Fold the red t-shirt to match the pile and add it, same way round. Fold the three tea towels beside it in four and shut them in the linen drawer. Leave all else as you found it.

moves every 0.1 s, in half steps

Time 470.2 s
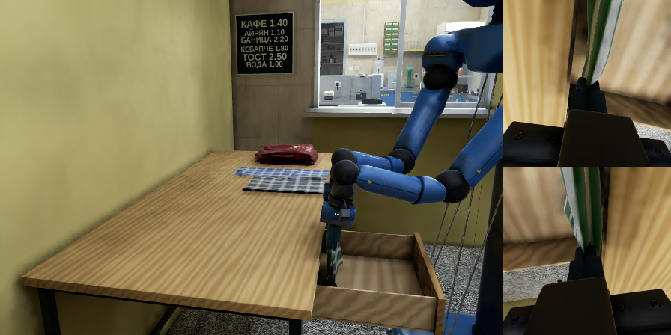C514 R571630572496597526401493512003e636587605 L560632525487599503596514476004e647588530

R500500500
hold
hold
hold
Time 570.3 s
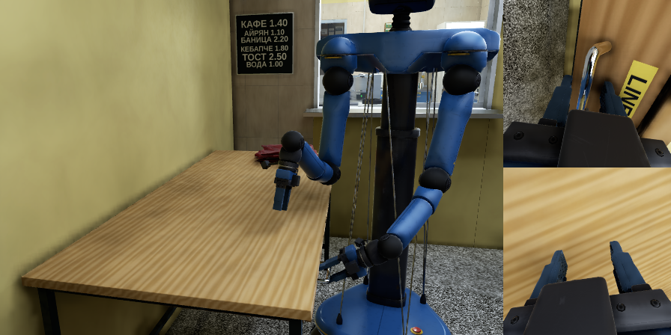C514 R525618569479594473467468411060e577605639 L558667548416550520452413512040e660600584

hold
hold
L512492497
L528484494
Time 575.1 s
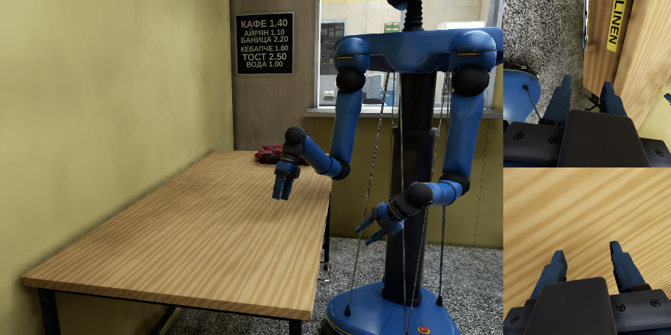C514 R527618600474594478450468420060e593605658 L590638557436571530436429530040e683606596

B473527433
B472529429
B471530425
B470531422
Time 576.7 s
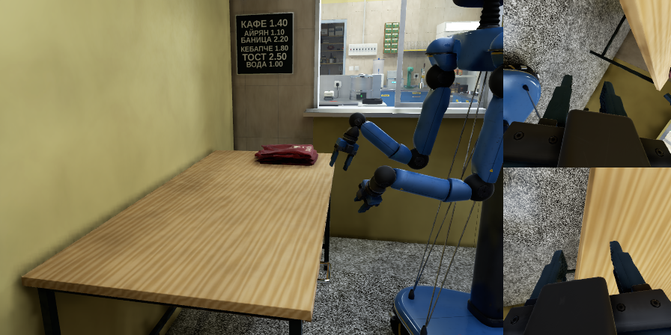C514 R604618708467594506406467489060e690605693 L609638632484571569484429569040e697606584

B484515460
B487513467
B489510475
B493507483
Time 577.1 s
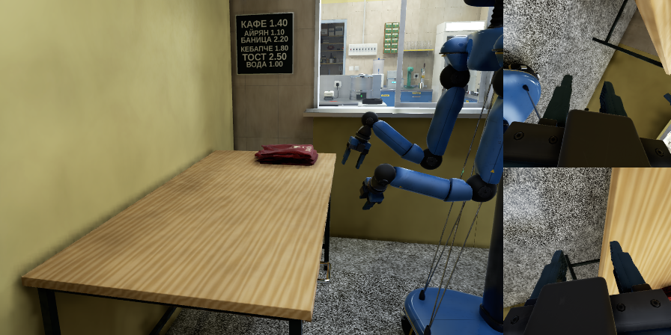C514 R618618715468594510405467499060e702605691 L615638639491571570491429570040e698606582

B496503491
hold
hold
hold
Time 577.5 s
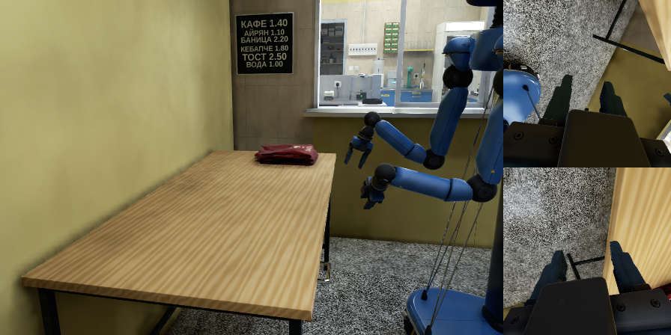C514 R620618716468594510405468501060e704605691 L616638640492571570492429570040e698606581

hold
hold
hold
hold
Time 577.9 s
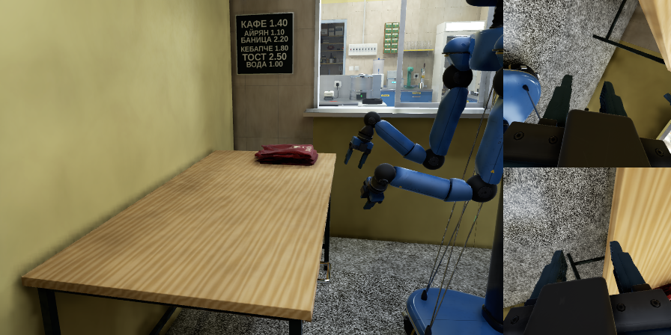C514 R620618716468594510405468501060e704605691 L616638640492571570492429570040e698606581

hold
hold
hold
hold
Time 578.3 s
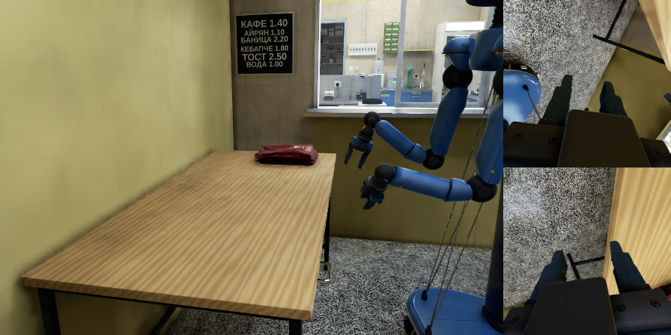C514 R620618716468594510405468501060e704605691 L616638640492571570492429570040e698606581

hold
hold
hold
hold
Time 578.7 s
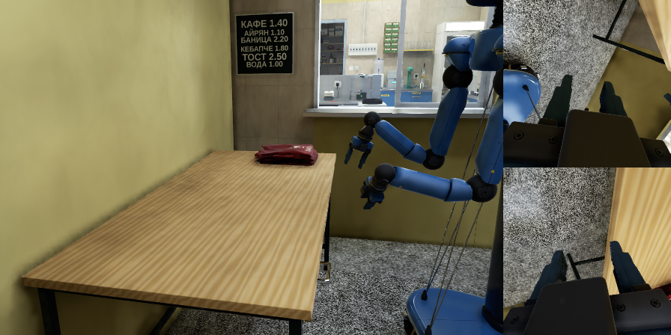C514 R620618716468594510405468501060e704605691 L616638640492571570492429570040e698606581

done
